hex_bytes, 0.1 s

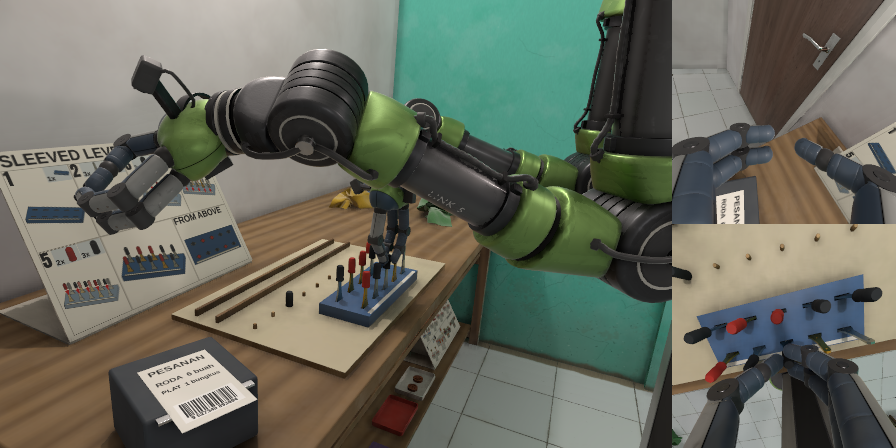R 100 269 779, 0 100 0, 59 0 81, 1, tips 0 -8 145, 12 8 146, -12 10 147. L -229 102 422, -84 51 -20, -39 -32 86, 20, tips 0 19 130, 12 -18 131, -12 -18 130. Base. Camera 364, 1 27 96, 100 -4 0

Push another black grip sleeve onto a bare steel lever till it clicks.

8048007FA800800800FFF8007F080080081180A800810804800800800800800800D7E800800800800800800800800800800800800
